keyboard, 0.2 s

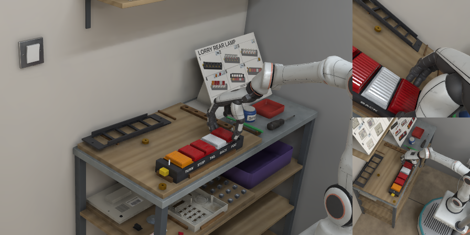R 241 881 1689, -3 100 1, -75 -3 66, 70, tips 21 20 177, 34 112 178, 9 112 178, -14 60 81, -31 59 74. Camera 969, 3 45 89, 100 -7 0

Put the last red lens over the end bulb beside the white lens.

> f4 x15
